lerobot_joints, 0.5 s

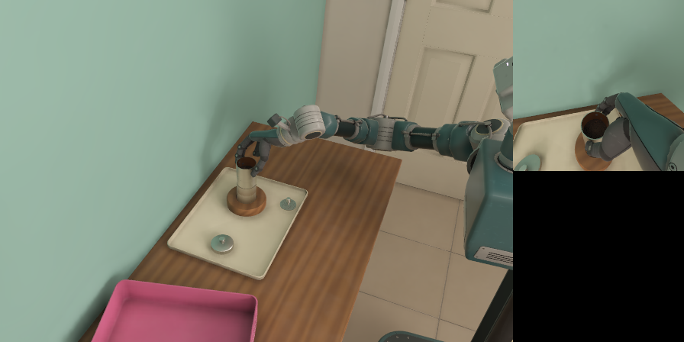R joints 58 32 -46 102 29 -86 94, 663 -82 143, 33 45 -83, 80 -60 -1, 50, tips 15 13 124, 24 78 125, 6 78 125, -10 43 55, -22 42 51. Torso joints 601. Base. Camera 325 916 1002, 23 -73 -64, -95 -31 1
{"j1.pos": 58.4, "j2.pos": 31.9, "j3.pos": -46.4, "j4.pos": 101.7, "j5.pos": 29.0, "j6.pos": -85.6, "j7.pos": 93.6, "grip.pos": 52, "thumb_x.pos": 15.0, "thumb_y.pos": 13.0, "thumb_z.pos": 124.2, "index_x.pos": 23.6, "index_y.pos": 78.1, "index_z.pos": 125.5, "middle_x.pos": 6.2, "middle_y.pos": 78.0, "middle_z.pos": 125.0, "ring_x.pos": -10.1, "ring_y.pos": 43.2, "ring_z.pos": 55.5, "little_x.pos": -21.8, "little_y.pos": 41.7, "little_z.pos": 50.6, "t1.pos": 600.7, "forward.pos": 0.0, "left.pos": 0.0, "turn_left.pos": 0.0}

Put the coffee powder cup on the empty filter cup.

{"j1.pos": 58.0, "j2.pos": 32.0, "j3.pos": -46.4, "j4.pos": 101.7, "j5.pos": 28.8, "j6.pos": -85.4, "j7.pos": 93.7, "grip.pos": 56, "thumb_x.pos": 14.8, "thumb_y.pos": 10.8, "thumb_z.pos": 124.1, "index_x.pos": 24.0, "index_y.pos": 80.6, "index_z.pos": 125.6, "middle_x.pos": 6.3, "middle_y.pos": 80.4, "middle_z.pos": 125.1, "ring_x.pos": -10.4, "ring_y.pos": 42.6, "ring_z.pos": 55.6, "little_x.pos": -21.4, "little_y.pos": 41.7, "little_z.pos": 50.6, "t1.pos": 600.7, "forward.pos": 0.1, "left.pos": 0.2, "turn_left.pos": 0.0}
